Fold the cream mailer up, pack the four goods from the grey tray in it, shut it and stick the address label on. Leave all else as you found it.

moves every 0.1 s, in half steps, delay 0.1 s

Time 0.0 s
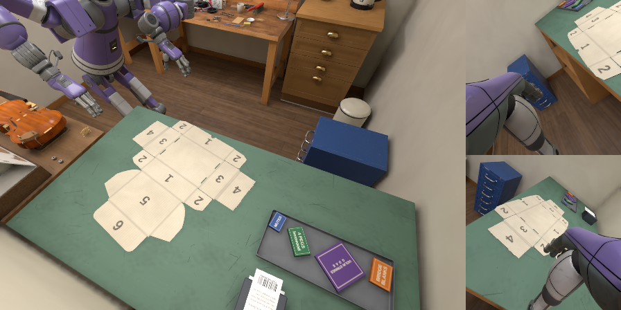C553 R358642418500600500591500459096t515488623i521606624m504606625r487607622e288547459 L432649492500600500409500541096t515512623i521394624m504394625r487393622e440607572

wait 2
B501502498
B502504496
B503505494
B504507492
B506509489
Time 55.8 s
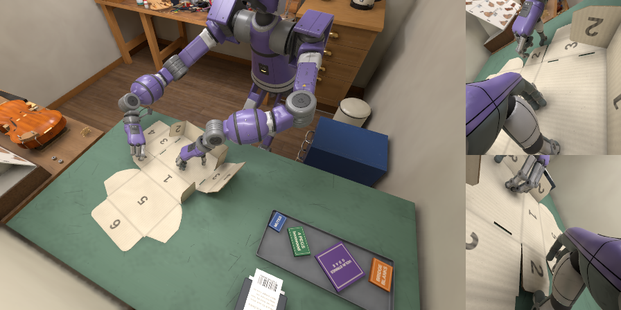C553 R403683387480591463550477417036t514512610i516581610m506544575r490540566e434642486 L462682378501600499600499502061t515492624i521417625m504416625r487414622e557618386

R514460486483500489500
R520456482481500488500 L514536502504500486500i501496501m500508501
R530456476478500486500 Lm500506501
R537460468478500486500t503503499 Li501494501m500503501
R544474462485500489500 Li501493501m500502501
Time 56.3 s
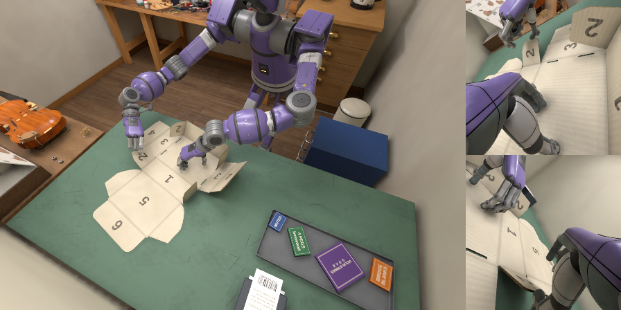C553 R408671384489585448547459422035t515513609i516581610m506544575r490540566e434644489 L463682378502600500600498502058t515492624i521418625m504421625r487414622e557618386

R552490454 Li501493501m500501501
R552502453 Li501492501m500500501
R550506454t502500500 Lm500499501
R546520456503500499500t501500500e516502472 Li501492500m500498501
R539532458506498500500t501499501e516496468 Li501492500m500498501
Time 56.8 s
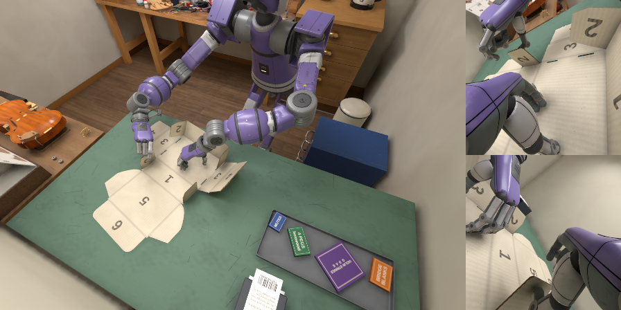C553 R421669373492583445545454424033t517515609i516581610m506544575r490540566e438646484 L463682378502600500600498502059t515492624i521417626m504419625r487414622e557618386

R531542461516498504500t500499501 Li501491500m500497501
R528550464523498507500t499499501 Lm500496501
R520550474524500510500
R511538483520500510500t498500500 Li502491500m500495501
R494500500514500508500 Lm500495501
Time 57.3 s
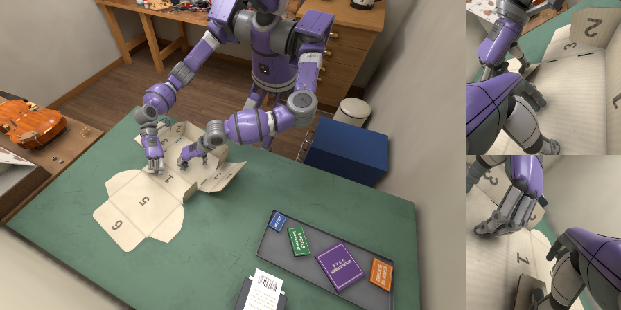C553 R429680365487590458549469418034t517513610i516581610m506544575r490540566e443643474 L463682378502600500600498502061t515492624i521416626m504418625r487414622e558618386

R475458513508500506500t498500500 Lm500494501
R459436526507500505500 Li501491500m499494501
R449432535507500503500 Lm499493501
R441452547508500501500
R436470560510498498500 Lm499492501
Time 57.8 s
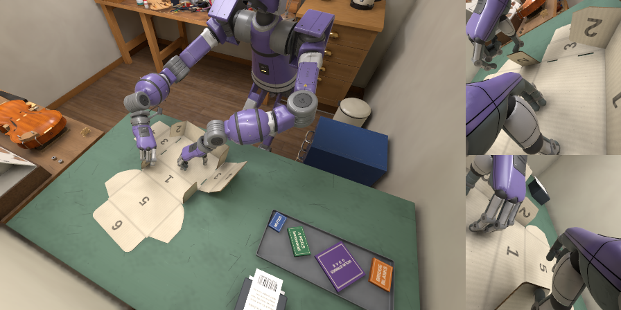C553 R421667372483592465550478416034t515514609i516581610m506544575r490540566e437637475 L464682378502600500600498502061t515492624i521415625m504417625r487414622e558618386

R435486579512498492500t501500500
R436496590514496488500 Lm499492501
R443510600511496489500
R448522604508498490500
R459538602506498492500e481510583 Li501491499
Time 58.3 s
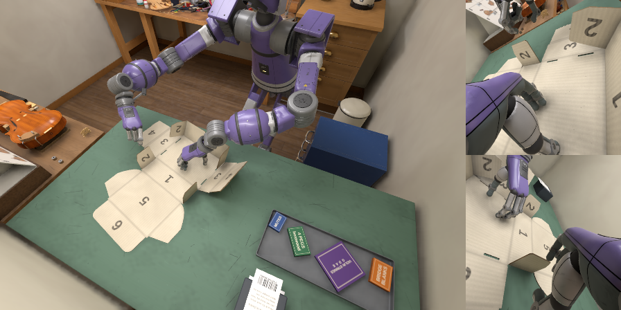C553 R406665395489596474551483416034t515514609i516581610m506544575r490540566e429634488 L464682378502600501600498502063t515492624i521415625m504415625r487414622e558618386

R468548597506498492500 Lm500493501
R478558588505498493500 Lm500493502
R488560575505500493500 Li501491500
R495562565505500493500
R497552549
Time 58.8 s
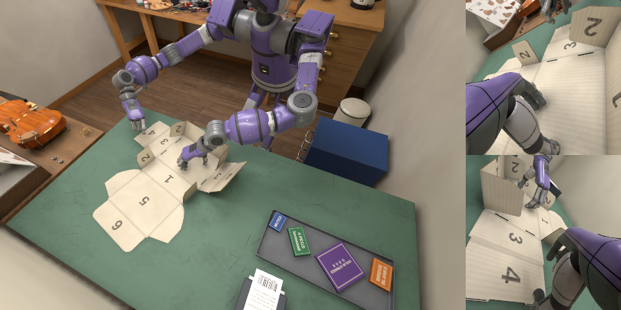C553 R401677419495597477550483415034t516514609i516581610m506544575r490540566e427638508 L464683378502600500600498502063t515492624i521414625m504414624r487414622e558618386

R497534527 Lm500493503
hold
hold
Li500491501
hold
R496504498
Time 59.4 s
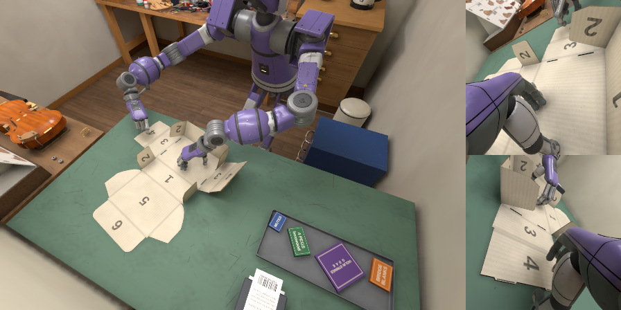C553 R401683425496597478550483415034t516514609i516581610m506544575r490540566e428640514 L463682378502600500600498502063t515492624i521414626m504415625r487414622e558618386

R496506498
R496506498501500498500
hold
Li500492499
hold
R497506497500498500500
R499514493 Lm500492502
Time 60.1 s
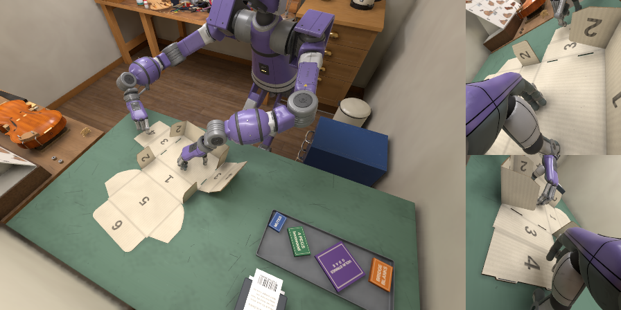C553 R401683425497598478550483415034t516514609i516581610m506544575r490540566e428640514 L464682378502600500600498502063t515492624i521414626m504415625r487414622e558618386

R504522491500496500500
R507520488
R510512487 Li500492499
R510508487
R510508487
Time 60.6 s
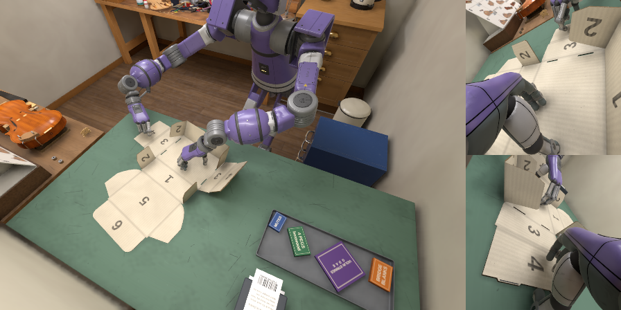C553 R402686423497597478552483416034t515514609i516581610m506544575r490540566e428642512 L464682378502600500600498502063t515492624i521414626m504415625r487414622e558618386

Rt500499500
hold
R502508494 Lm501491503
Li500495500
Rt501501501
R503508493t501502501 Li499496500
R503506493499500497500 Lm501490503
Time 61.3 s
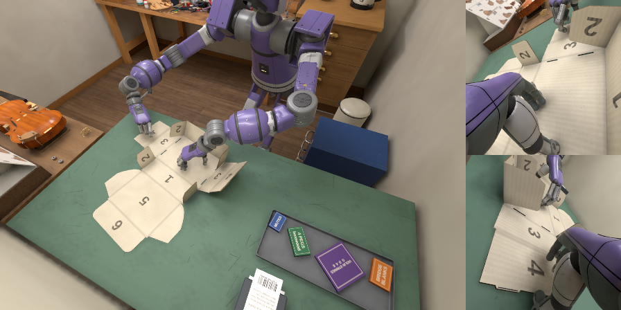C553 R404686422497598478552483416036t514512609i516581610m506544575r490540566e429642512 L463682378502600499600498502064t515492624i521412625m504415625r487414622e558618386

R503498493495500496500t502502500 Li499497500
R503490493492500492500
R503480493489500491500t502503499 Li499498501
R506470492487500490500t502504499
R512464488485500489500 Lm501489503
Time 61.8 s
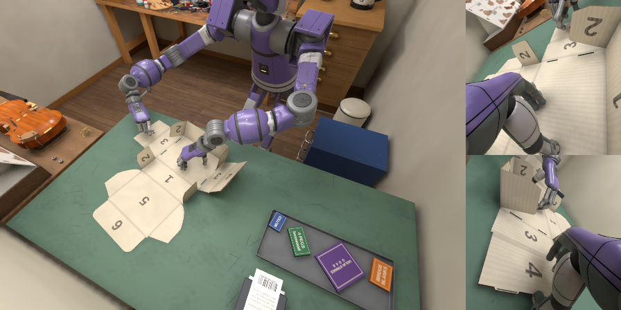C553 R404683422500597474551478417036t515511610i516581610m506544575r490540566e429642513 L463682378502600500600498502063t515492624i521413625m504416625r487414622e558618386

R518460484483498489500t503505498 Li499498500m501488503
R524460478479498487500
R535462469478500484500
R547470459482500486500t503505499e508514501 Li499499500
R553486455486500488500t504505499 Lm501487502
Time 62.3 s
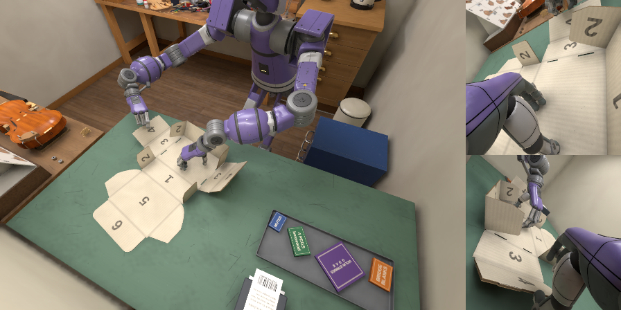C553 R408671419508591459549461422035t514512609i516581610m506544575r490540566e429643515 L463682378502600499600498502063t515492624i521413626m504416625r487414622e558618386

R536512465487500490500
R512526486487500490500t502502500 Li499500500m501487502
R501548498485500489500t501501501
R497548501485500489500 Li499501500m501487502
R502504496 Li499501500
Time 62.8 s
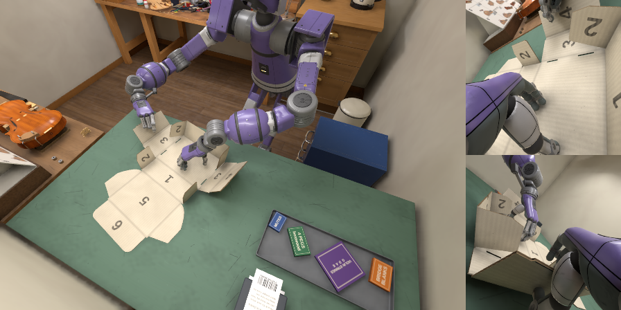C553 R416673413516584448545447428033t517515608i516581610m506544575r490540566e433649514 L463682378502600500600498502063t515492624i521413625m504415625r487414622e558618386

R507458488t500501501 Lm501486502
R516436483496500498500 Li499502500
R522440479493500495500r501500500
R529444473496500498500 Lm501485502
R534450466504500502500r501500499e485480494
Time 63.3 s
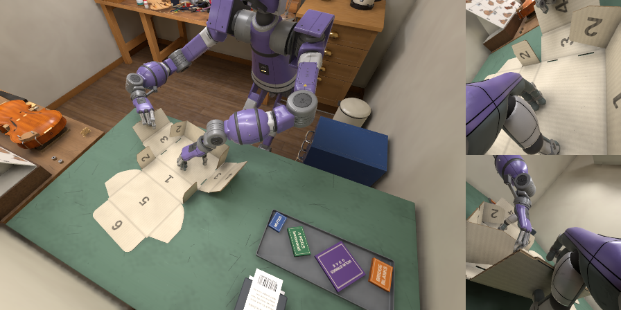C553 R418665411519580444543441431035t516513609i516581610m506544575r490540567e433649514 L463682378502600500600498502063t515492624i521413625m504415625r487414622e558618386

R540458460510500506500r500500499 Li499503500
R546466456516502509500 Li499503501
R550474454516502509500t501503499 Li499504501m501484503
R546480456514500508500
R533484468512500507500t501504498r500499500
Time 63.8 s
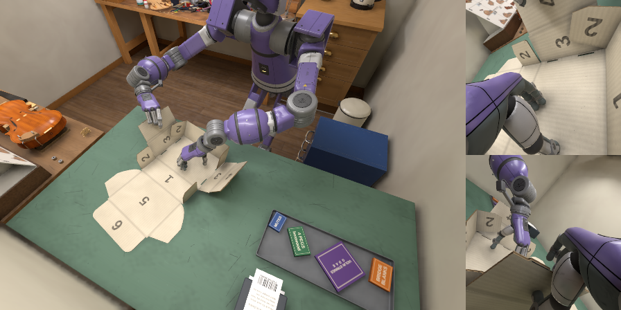C553 R429655403515586450546450427036t516512611i516581610m506544575r490541566e429643509 L463682378502600500600498502063t515492624i521413625m504415625r487414622e558618386

R510482487514500508500t501505498 Li498505500
R475476513518500510500 Lm501484502
R445472533522500514500t502503498
R440472535524500514500 Li499505500
R452482521522500516500 Lm501483502
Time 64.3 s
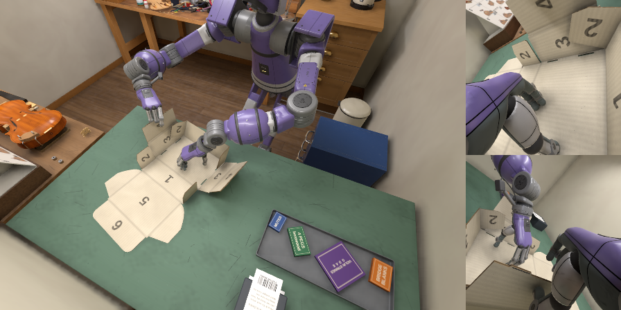C553 R429649402505593465550467420032t517516609i516581610m506544575r490540566e426636504 L463682378502600500600498502063t515492624i520414625m504415625r487414622e558618386

R466506488516496518500t500499500
R471528455508490523500t498498501
R470548427502484527500t497497502 Li500505500
R465558414497482529500
R462562408492480529500
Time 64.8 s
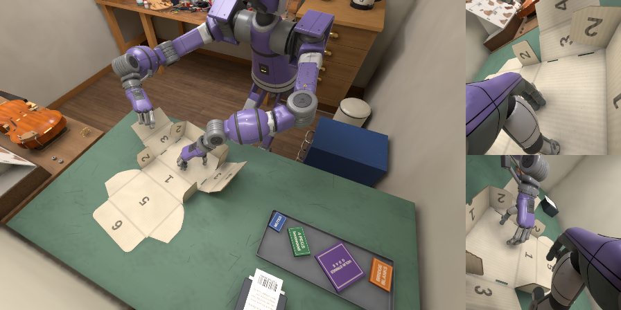C553 R419651398490596475560486421033t517514609i516581610m506544575r490540566e425630494 L463682378502600499600498502063t515492624i520414625m504415625r487414622e558618386

R465558414490482528500 Lm500482502
R469550429490484524500
R475538446492488518500
R484522470495494511500
hold
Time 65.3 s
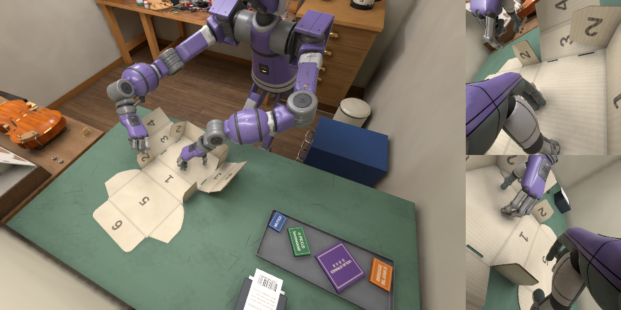C553 R411663378474590466573495432034t515513610i516581610m506544575r490540566e433628475 L463682378502600499600498502063t515492624i521414625m504415625r487414622e558618386

R495504496 Li500506500
Lm500481502
hold
R499506497t500503497i500496497
R497514497500500500500t501505497i501495497 Li500506501
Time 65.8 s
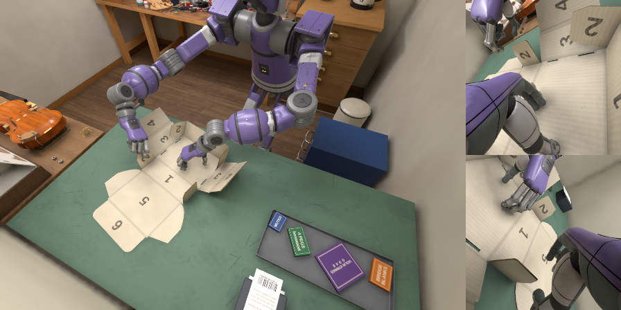C553 R410664377472589465574496433034t515513610i516581610m506544575r490540566e434628473 L463682378502600499600498502063t515492624i521414625m504415625r487414622e558618386

R496524498i501495498
R497532497t501504499i501496500
R497536497t500505499i500495500 Lm499481501
R497530497t500504500i500495500 Li501505500
R497522497t500503500i500495500
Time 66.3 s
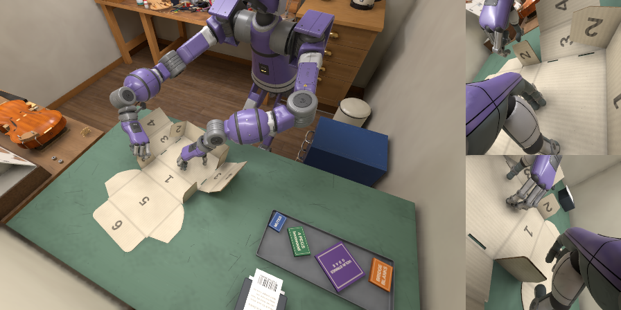C553 R410670377472589464574496433025t516519607i517574608m506544575r490540566e435630473 L463682378502600500600498502063t515492624i521415626m504414625r487414622e558618386

R497514497t501502500i501495500
Ri501495500 Lm499484502
Rt501502500i501495500 Li501504500m499486502
Rt500503500i500495500 Lm499487502
Rt500504500i500495500 Lm499489502
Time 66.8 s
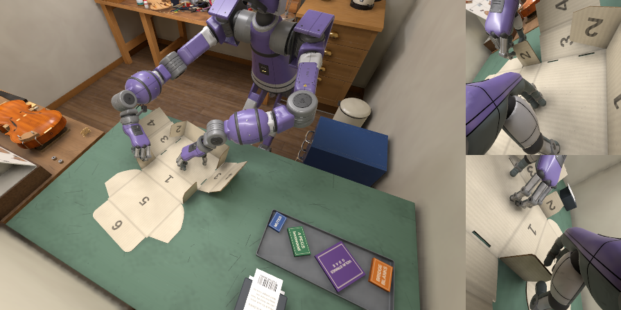C553 R410672377472589464574496433017t517523606i518566608m506544575r490540566e436631473 L463682378501600500600499502065t515492624i521415626m504410625r487414622e558618386

Rt500504500i500495500 Lm499490502
Rt501504500i501495500 Li501503500
Rt501504500i501495500 Lm499491502
Rt500504500i500495500 Li501502500m499492502
Rt500504500i501495500 Lm499493503
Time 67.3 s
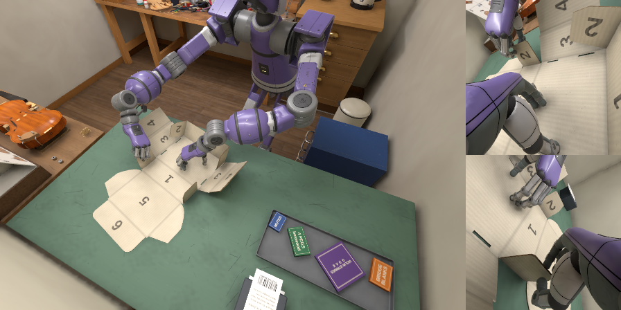C553 R410672377472589464574496433008t518529607i518559608m506544574r490540566e435631473 L463682378501600499600499502064t515492624i521416625m504410625r487414622e558618386

Rt500504500i501495500 Lm499494503
Rt500504500i501495500 Li501501500m499495503
Rt500504499i500496499 Lm499495503
Rt500504499 Li500499500m499496503
Rt500501500 Lm499497503
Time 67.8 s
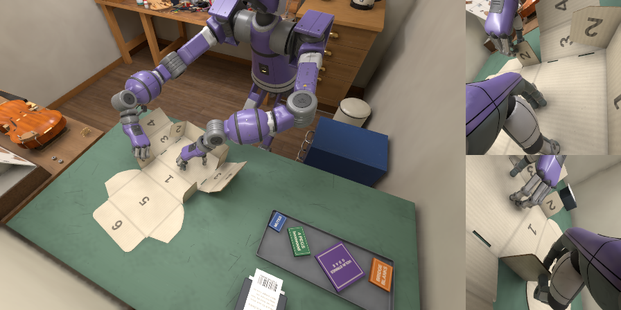C553 R410672377472589464574496432000t518535607i519552608m506544574r490540566e435631473 L463682378501600499600499502064t515492624i522417625m504411625r487414622e558618386

Rt500503498i501495497m500500499r500500499
Rt501507496i502492495m500500497r500500497 Li500498500m500498503
Rt501510494i502489493 Lm500499503
Rm500500497r500500497
Rt501511494i502489492m500500497r500500497 Li500497500m500500503
R500502500500500500500i502489493m500500497r500500497 Lm500501503
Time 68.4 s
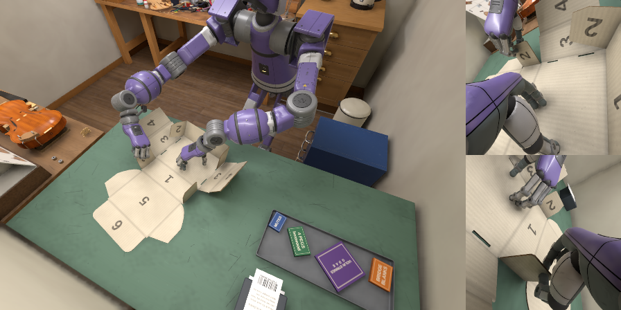C553 R410672377472589464574496433000t518536606i520551608m506544571r490540563e436631473 L463682378501600499600499502064t515492624i521416625m504411625r487414622e558618386

R511496505499498502500m500500497r500500497
R520490510498498504500m500500497r500500497e485510535 Li499498500m500502503
R524488514496504500500
R526488520494510498500m500500497r500501498 Lm500502503
R528492520493514495500 Lm500502503
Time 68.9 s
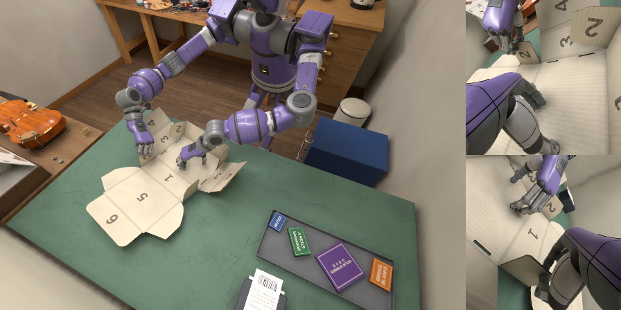C553 R414670379470588462573495432000t517536606i519551608m506544567r490540558e433633478 L462682378501600499600499502064t515492624i521414625m504412625r487414622e557618386

R528494520492516494500m500500497r500501499 Lm500502503
R531498519492518492500 Lm500503503
R533502520492518492500m500501498r499501499
R534506518493518491500 Li501500500
R532508518493520491500 Lm501503503
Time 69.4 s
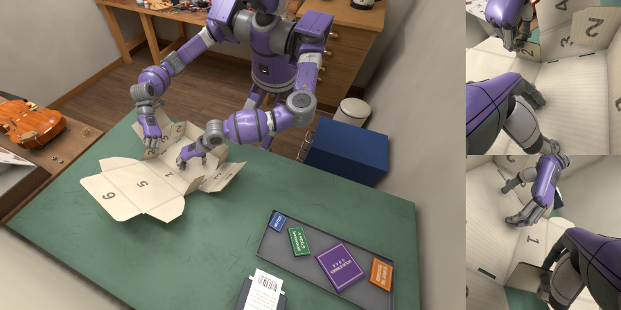C553 R421668384469586460562487422000t515537606i519551608m506545563r490542557e431639491 L462682378501600499600499502064t515492624i520414625m504413625r487414622e557618386

R532514516494522489500t505510494r500501499
R532518516492524488500 Lm501504503
R531522513495524487500
R530524510495524485500 Li500501500
R527526507499526482500
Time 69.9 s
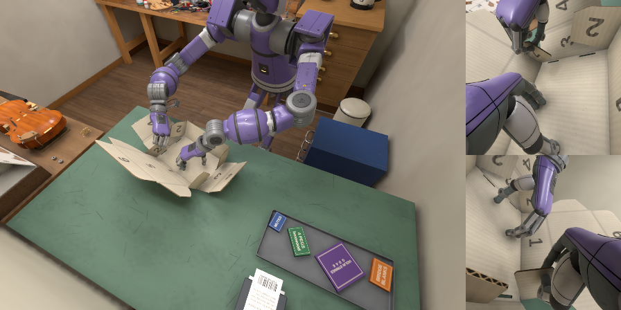C553 R429671389469587461543477413000t514536606i519551608m506545563r490543556e433646499 L462682378501600499600499502064t515492624i521414625m504413625r487414622e557618386

R524528504500528480500 Lm500505502
R520526500500530480500
R516526498501528481500
R514530504504518486500
R512534507
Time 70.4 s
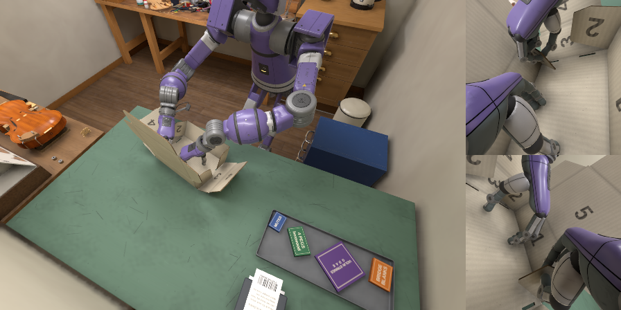C553 R434675390474591468518471406000t514536606i519550608m506546562r490543556e439654500 L462682378501600499600499502064t515492624i521414625m504413625r487414622e557618386

R506530507 Li500501501m500506503
hold
R500522500504500495500
Li500502500m501507502
hold
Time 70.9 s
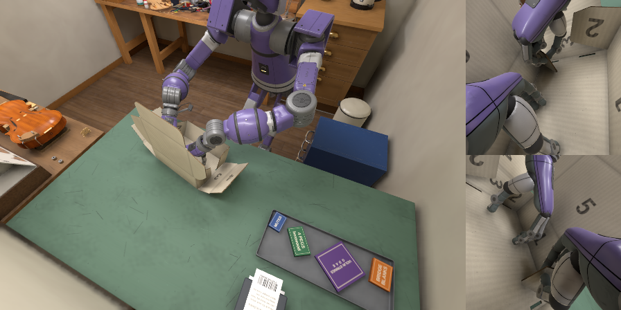C553 R436677391475591468516472406000t515536606i519550609m506546560r490543556e440655501 L462682378501600499600499502064t515492624i521414626m504413626r487414622e557618386

Rt506510495 L515532500
R500524500 L518510499
R500526500 L520484498m501508501
R500530500t503511495 L522454494502500490500i500499499e513462490
R499534502 L520424489499504497500m500503499
R499536502 L527412483494516504500i500499500m499496499
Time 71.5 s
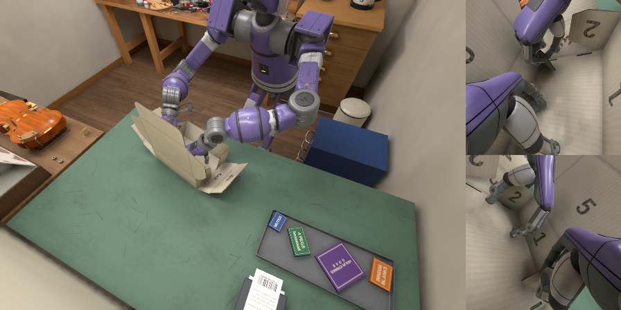C553 R436677391475591468517471406000t516537606i519550608m507546560r490543556e440655501 L466678377506600500600494502060t515492624i521416626m505420627r487414622e559614385

R499540502 L535412473491526511500m499495499
R499542502 L545418465489530515500m500495499
L553426461491526516500
R498544504 L562442465495514511500e572482498
L569460470500500504500e571484501
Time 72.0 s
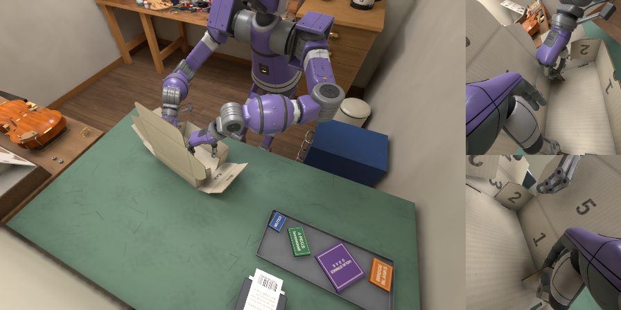C553 R436677390475591467517471406000t515537606i519550608m506546560r490543556e440656501 L476655371494599492598504482063t515492624i521415626m504415626r487414622e574607382

L583470472504486502500e584484507
L594474472506476500500e596486514
L604478470508470501500e604486522
L606484469508468501500e601490529
L601494466509468504500e596496536
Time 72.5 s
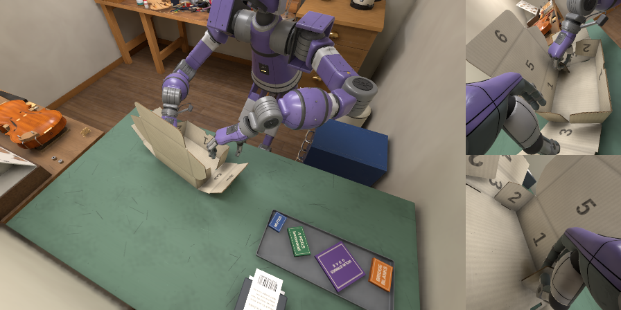C553 R436677390475591467517471406000t515537606i519550608m506546560r490543556e440656501 L499646364492599493600508495063t515492624i521415626m504414625r487414622e597603385

L593506463508470508500
L586534460507474514500
L576556463505476519500
L543574479503480519500
L513580495503482514500
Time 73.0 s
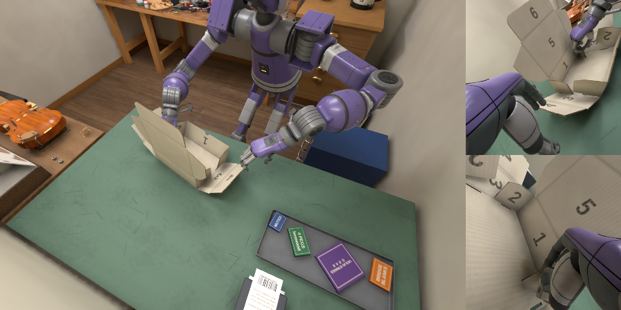C553 R436677391475591467517471406000t515537606i519550608m506546560r490543556e440655501 L524651355482598496596518521063t515492624i521415626m504414625r487414622e620605396

L495568507502482512500
L489548515500480511500
L474526532501480509500
L455514546499482508500
L443510554499480508500
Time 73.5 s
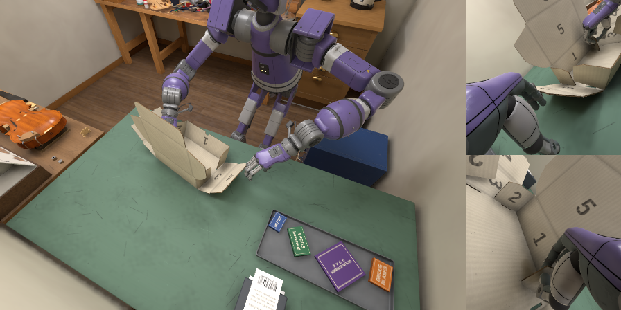C553 R436677390475591467517471406000t515537606i519550608m506546560r490543556e440655501 L524665358472596493588528538063t515492624i521415626m504414625r487414622e624609399

L440508555499476508500
L444506550495472511500i500499500
L450506548495468513500
L456506542492468514500
L462506534491468511500
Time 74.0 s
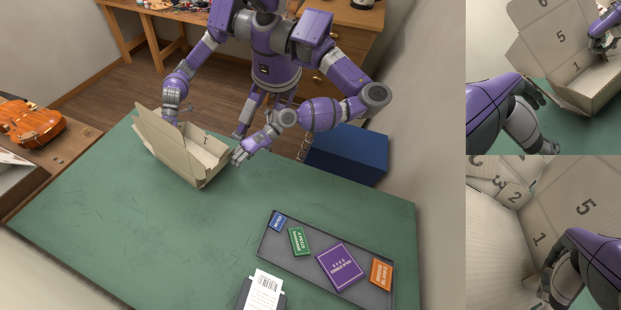C553 R436677390475591467517471406000t515537606i519550608m506546560r490543556e440655501 L510666373467593483575537555063t515492624i521414626m504414625r487414622e618619397

L468506530491468511500i501500499
L474508526492468510500
L476508520491468507500
L475508518490468504500i501502500
L473506517490470504500e428554500
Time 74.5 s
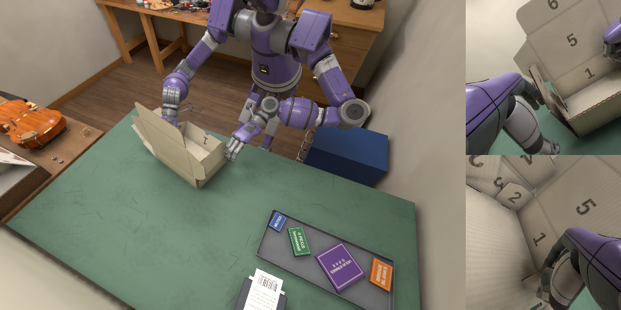C553 R436677390475591467517471406000t515537606i519550608m506546560r490543556e440655501 L503667380465587466552548571064t515492624i521413625m504414625r487414622e606635397

L470504516490472504500
L464500509490476502500i501503501
L460494503491484501500
L461490495493500497500
L463488485497516492500
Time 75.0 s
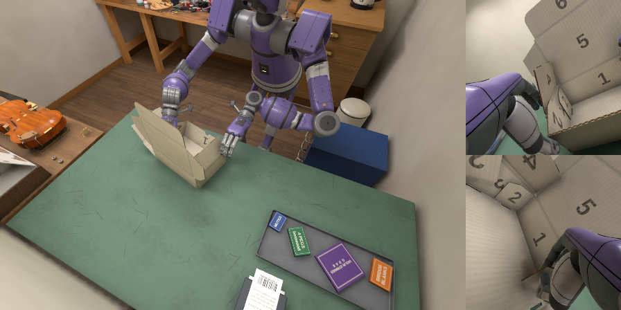C553 R436677390475591467517471406000t515537606i519550608m506546560r490543556e440656501 L496666383471582451531557576062t515492624i520416625m504414625r487414622e588647398

L464492483498526490500i502499500
L467498486496532490500
L473504491496534488500t501498500i502499500e518464482
L478506495498534484500i502499500
L482510497500534480500
